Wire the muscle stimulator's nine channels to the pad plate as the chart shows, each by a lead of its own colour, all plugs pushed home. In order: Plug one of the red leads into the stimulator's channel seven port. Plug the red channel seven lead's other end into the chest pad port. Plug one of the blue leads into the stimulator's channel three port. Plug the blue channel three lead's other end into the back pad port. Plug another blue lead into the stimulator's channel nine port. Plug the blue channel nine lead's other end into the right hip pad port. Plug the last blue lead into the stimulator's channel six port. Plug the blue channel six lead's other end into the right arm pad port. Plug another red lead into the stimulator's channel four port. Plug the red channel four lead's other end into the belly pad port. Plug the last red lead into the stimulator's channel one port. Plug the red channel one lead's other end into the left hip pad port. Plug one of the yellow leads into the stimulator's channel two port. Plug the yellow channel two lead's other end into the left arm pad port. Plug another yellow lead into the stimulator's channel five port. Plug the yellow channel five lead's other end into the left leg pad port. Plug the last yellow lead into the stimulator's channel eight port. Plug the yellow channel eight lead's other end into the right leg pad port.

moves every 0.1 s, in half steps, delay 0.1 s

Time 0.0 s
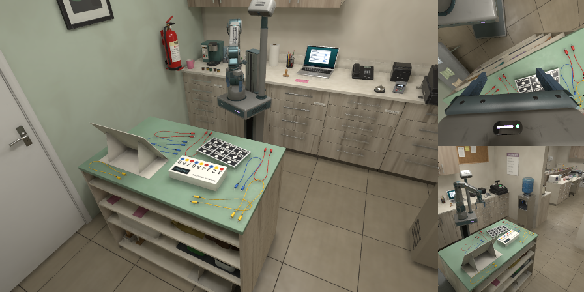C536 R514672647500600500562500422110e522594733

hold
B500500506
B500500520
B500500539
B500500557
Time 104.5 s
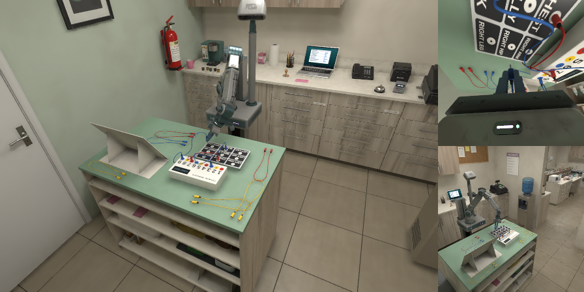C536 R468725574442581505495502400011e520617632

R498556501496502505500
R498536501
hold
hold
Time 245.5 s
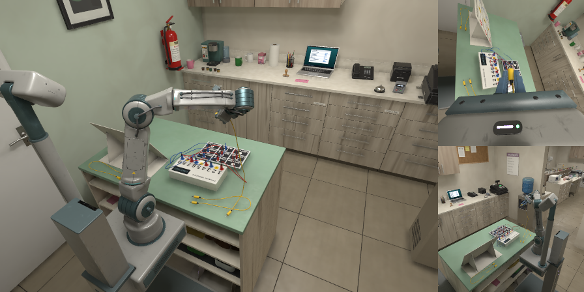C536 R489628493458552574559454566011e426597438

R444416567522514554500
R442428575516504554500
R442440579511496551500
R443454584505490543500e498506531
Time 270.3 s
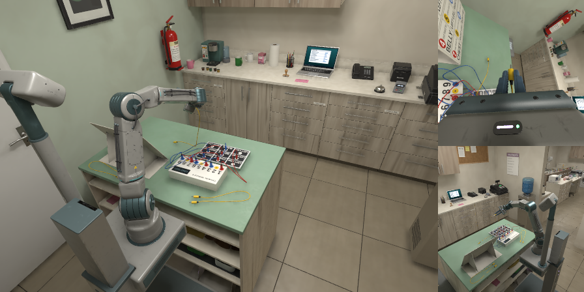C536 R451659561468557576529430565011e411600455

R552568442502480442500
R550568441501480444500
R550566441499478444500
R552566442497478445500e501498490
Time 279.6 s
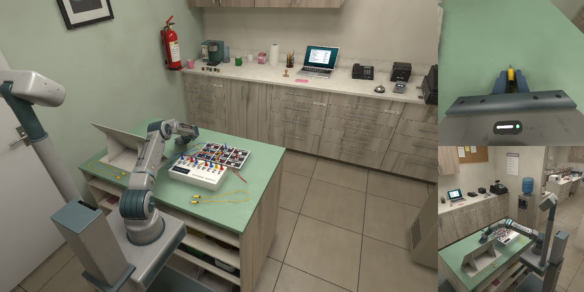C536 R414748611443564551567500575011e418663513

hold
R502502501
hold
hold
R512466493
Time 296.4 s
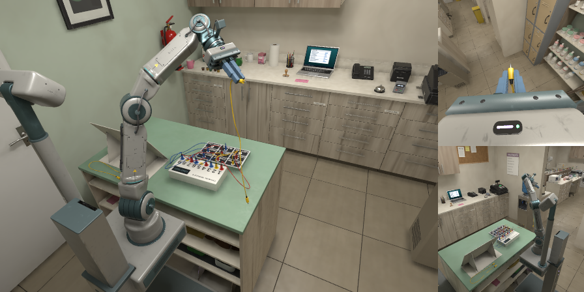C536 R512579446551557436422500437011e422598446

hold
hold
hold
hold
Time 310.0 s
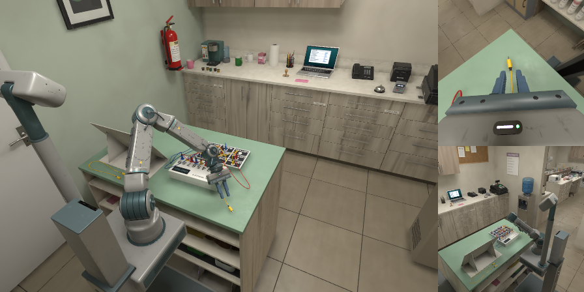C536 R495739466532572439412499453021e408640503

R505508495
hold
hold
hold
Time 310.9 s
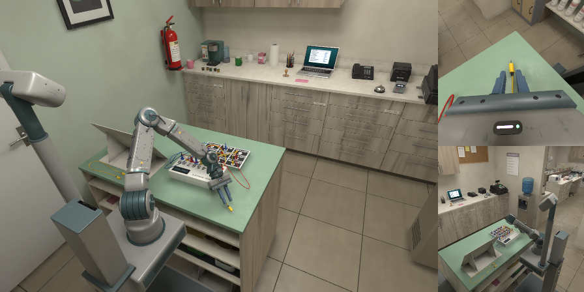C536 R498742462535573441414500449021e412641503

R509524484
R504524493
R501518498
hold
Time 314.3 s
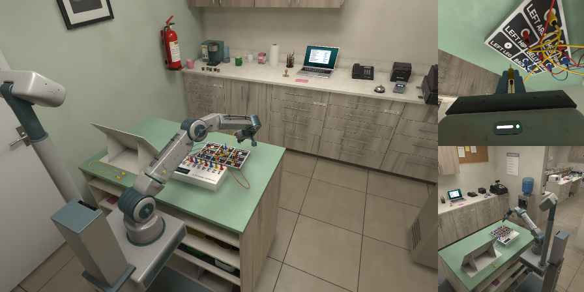C536 R519724564472579554411500455011e466650485

R499560502
R500538500
R500516500
hold
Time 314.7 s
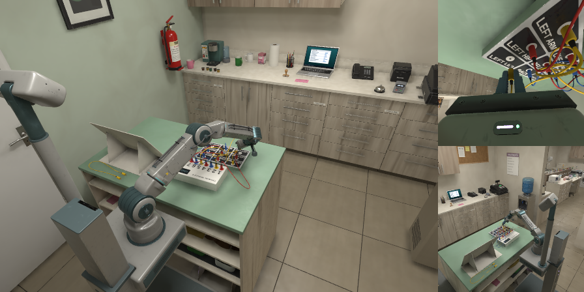C536 R519734564472577557411500455011e468654486

hold
R498512499e498506506
R498520499e498512508
R498522501
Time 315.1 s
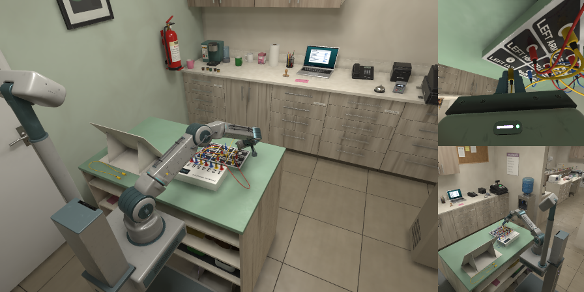C536 R519735564472577557411500455011e468655487

R499514502
R500512500
R500518500
R500524500
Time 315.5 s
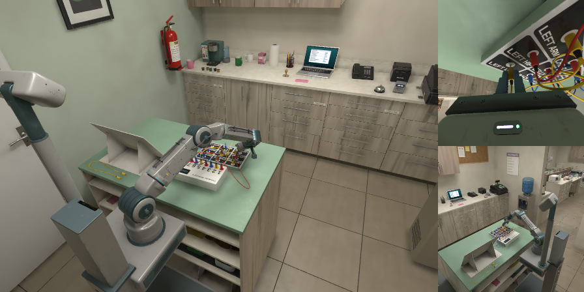C536 R519738565472577557411500455011e468656487

R500528500
R500526500
R500530500
R500520500
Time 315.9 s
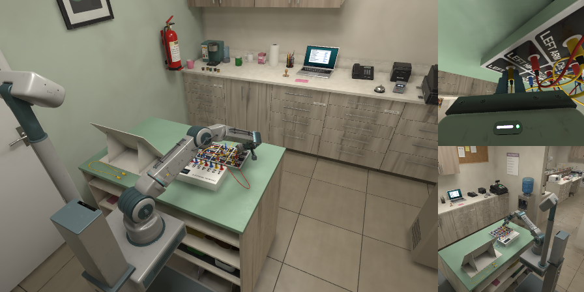C536 R519740565471576558411501455011e469658487

R500510500
R500504500
R500500500
hold
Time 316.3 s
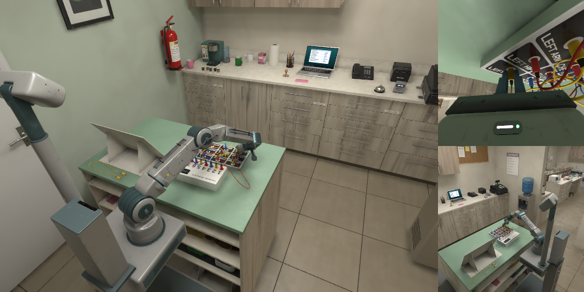C536 R519740565471577558411500455011e469658487

hold
R500498500500500500510
hold
hold
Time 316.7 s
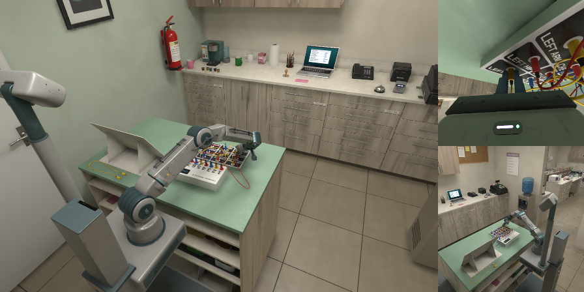C536 R519740565471577557411500455021e469657487

R500500500
R502484492
R509458476
R516422459498498499500
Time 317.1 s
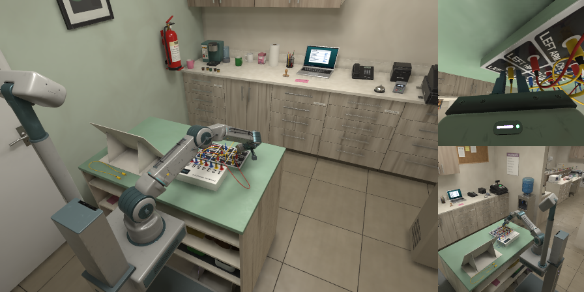C536 R519737563472577557411500455021e469655486

R519396447493496496500
R516380442488492492500e477432479
R507376440482488491500
R479390436479484488503
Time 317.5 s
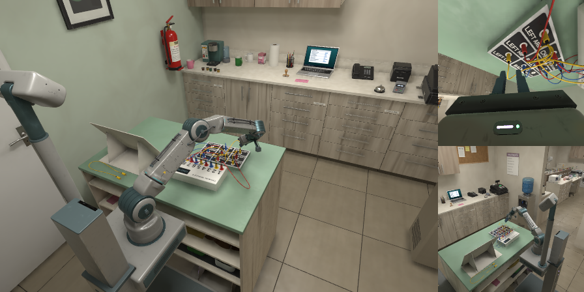C536 R522715552472582550413501451021e465641481

R439416435475482485500
R401442439475482485500
R379466443477484485500
R372482445479484486500e385414472
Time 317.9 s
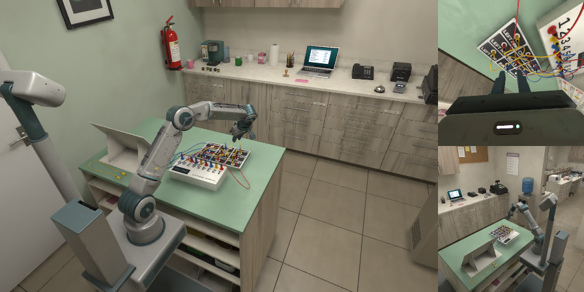C536 R506701540476591534419501442024e447622477

R368486446479484486500
R367486448479484486500
R368486446480486484500
R370486445482486484500
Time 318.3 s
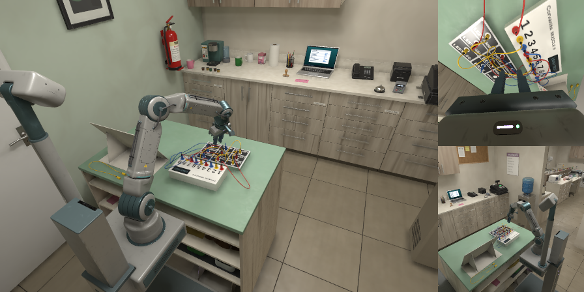C536 R480699530483597519425500434024e426608467

R370484445482484484500
R370484447482484483503
R371486447482486483500
R370486447482486483500
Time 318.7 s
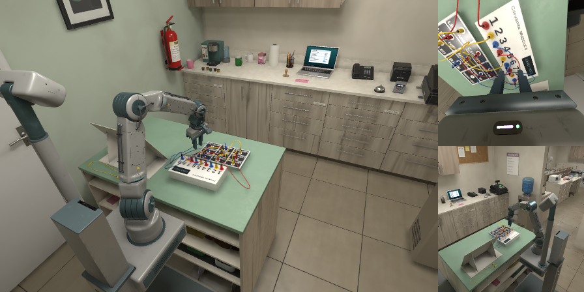C536 R454695520493600507432501427027e412598450

R371486447484486483500
R371486447485484481500
R371488447485484481500
R370488451485484481500
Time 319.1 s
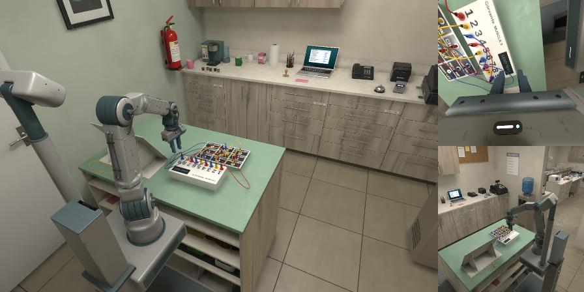C536 R428692509506600496440501420027e408595435

R371490456483484479500
R370492459484484477500
R369494465484482475500
R368500475486482475503
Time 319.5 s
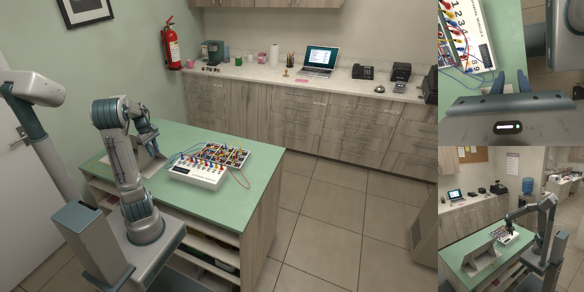C536 R402691502523597487450501414027e405594432

R366510487488484478500
R367522500489486480500e421520565
R371532514489488480500
R378542528489486478500
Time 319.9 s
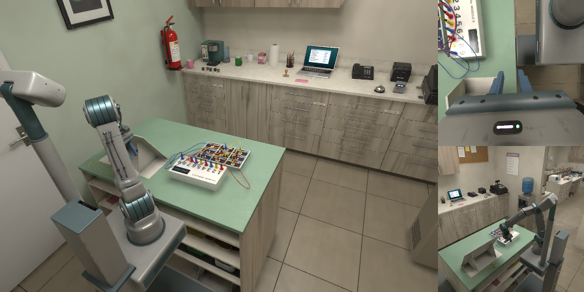C536 R376694502539590483459500409030e390598444

R385552540489486478500
R395564549492484477500
R404574554492484475500
R413584557492484475500
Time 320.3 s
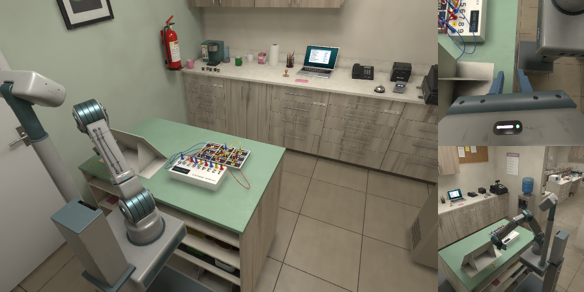C536 R354706511555581482469500405030e368612462

R419592558494484476500e390618567
R426600556496484478500e399626557
R432606551497486481500e411634552
R441604548497488482503e427634546
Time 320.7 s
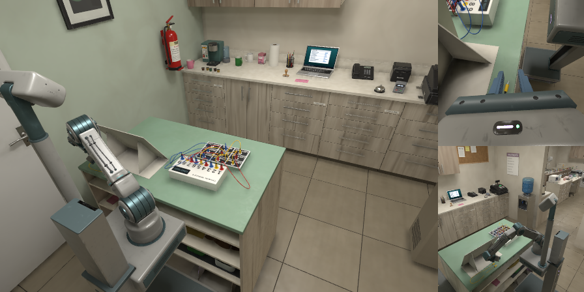C536 R339725522569570485478500402030e348637475

R451596542498490485500e438632535
R465570530499492489500
R484536514
R498508506
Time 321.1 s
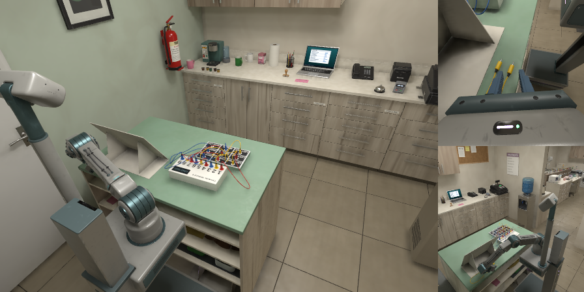C536 R331740528576564487484500401033e339658480

hold
R501500502500500500500
hold
R502498501
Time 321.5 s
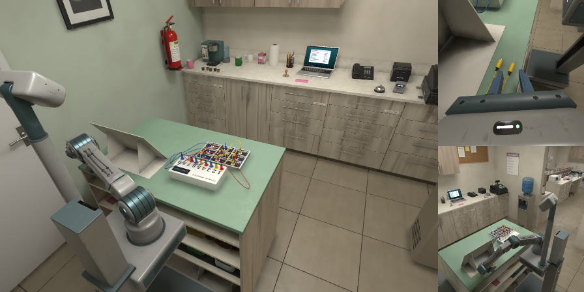C536 R331740528576564487484500401033e339658480

hold
hold
hold
R519510497
R537520494
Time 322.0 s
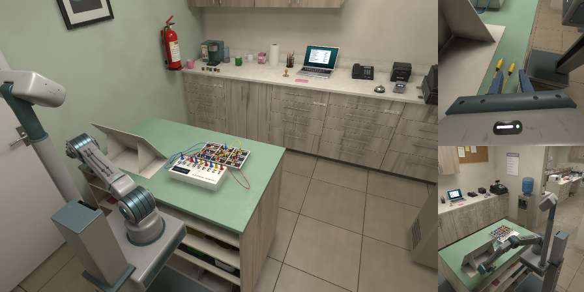C536 R332740528576564487484500401033e339657480

R544524492
R535524493
R520526495500498500500
R509526498
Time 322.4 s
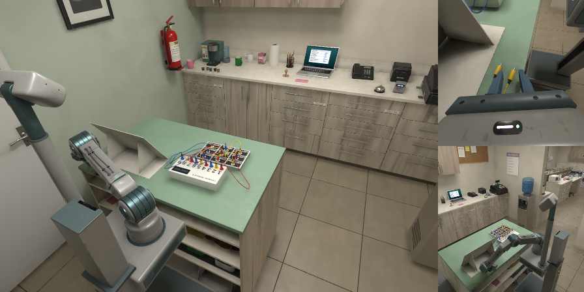C536 R339745527576564487484500401033e341655481

R502518499
R500508500
hold
R500502500500500500466
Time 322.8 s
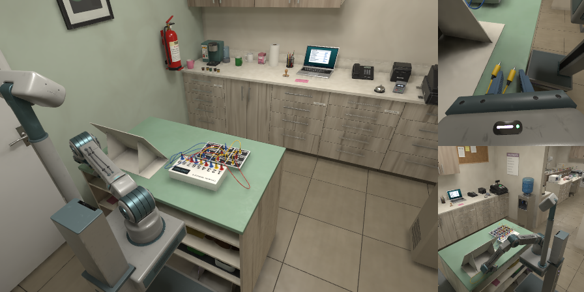C536 R340748527576564488484500401033e341656481

hold
hold
hold
hold
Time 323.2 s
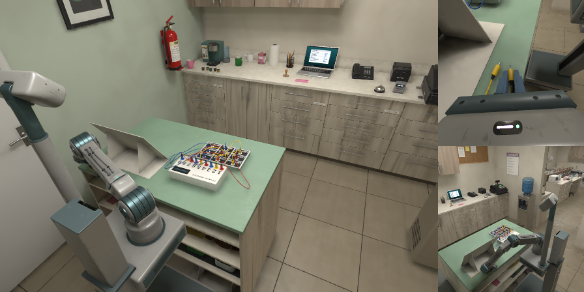C536 R340748527576564488484500401011e341656481

hold
R506464500501500502500
R511424497503498505500
R513384499507496510500
R512372501511494513500
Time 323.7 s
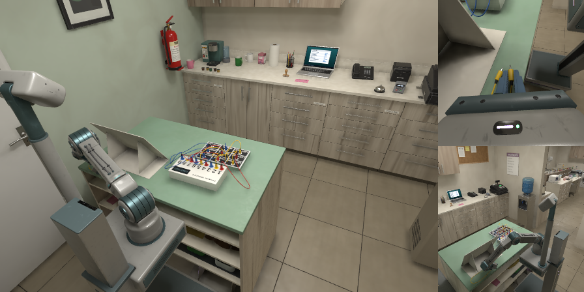C536 R341735526574567491486502401011e345644477

R507364506513494514500
R507364506513494514500
R509362507513494514500
R513362504515494514500
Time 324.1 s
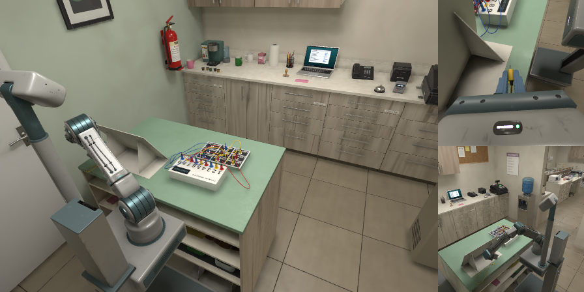C536 R343708528567575500490510401011e355624468

R521364498513494512500
R527366493513494512500e561428438
R535370487516492511500
R543372481520490512500
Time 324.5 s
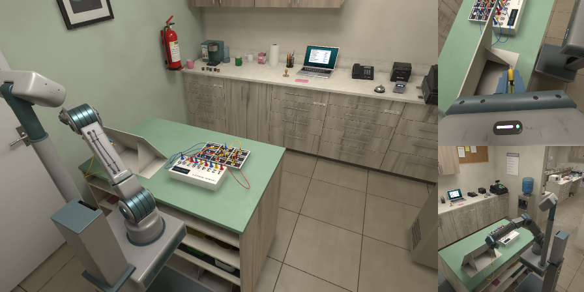C536 R347681527559580511493519402011e368609456

R553376473520490510500
R556378470519490507500
R559380469518488503500
R559378469516488500500
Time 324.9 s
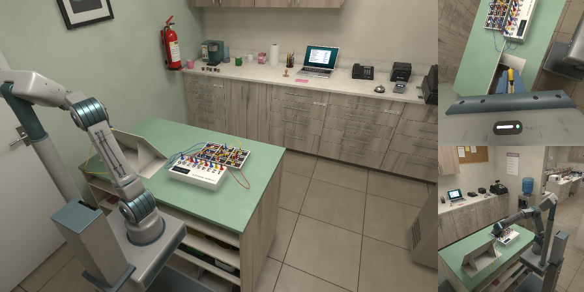C536 R358657521553580527499532405011e386598440

R564378466517490499500
R566382466518490497500
R572388464516490494500
R582394461515492492500
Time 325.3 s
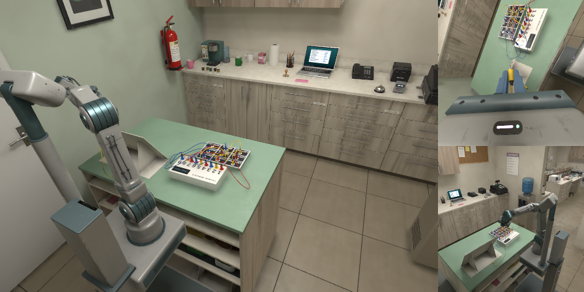C536 R371633514552575540507543410011e402594427

R590404459513494491500
R593416458513496489500
R592430459510498486500e572508450
R590444459509500484500
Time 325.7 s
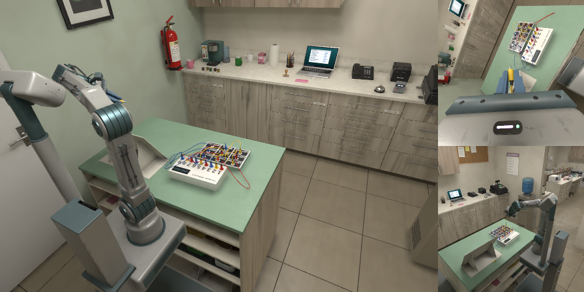C536 R389615505556568548514550414011e417594415

R592456461504502485500
R594462460504506485500
R597466459500508485500
R597472459498510485500e543516464
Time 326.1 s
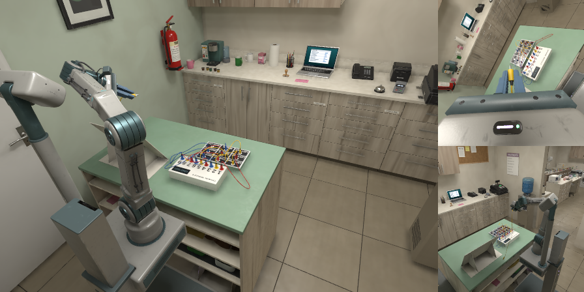C536 R408607497564560548517550415011e427597406

R599474459494514486500e534514466
R599474457492518485500e514512458
R599474457489520487500e491508452
R598474455489522489500e471506448
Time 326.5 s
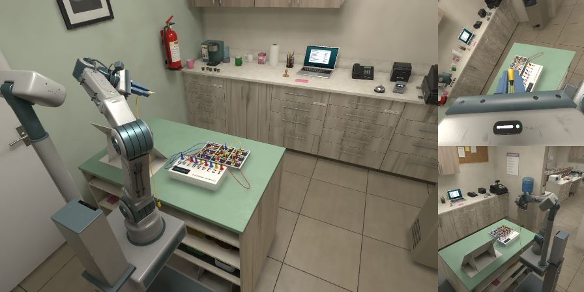C536 R428602488574556538512544411011e431600397

R599474457486524490500e462504458
R599474457486526492500e455500469
R597474459484528491500e459498484
R597472459483530493500e455494496
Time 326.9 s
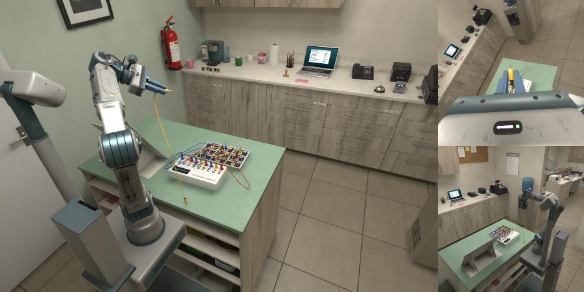C536 R447597479582555518498534406011e423600391

R597474459483530495500e464492509
R599474459482528499500
R599474459484528500500
R597476459483528501500
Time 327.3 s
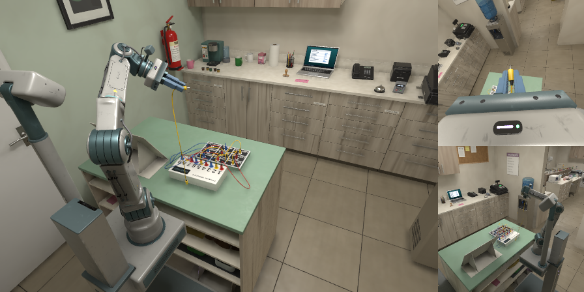C536 R467592470584555495479522405011e417598394

R595476458485528502500
R594476460487526503500
R594476460488524505500
R594476460488524505500
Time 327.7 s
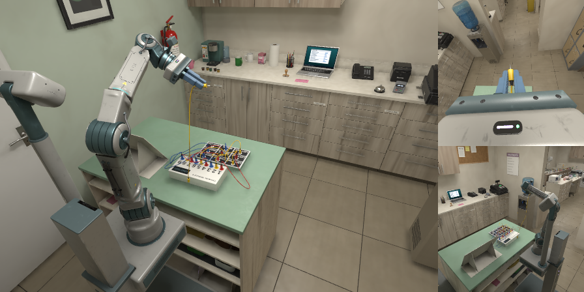C536 R486587461579556474462512409011e415596403

R594476462488524507500
R594476462488524507500
R594476462490522507500
R589474463493518504500
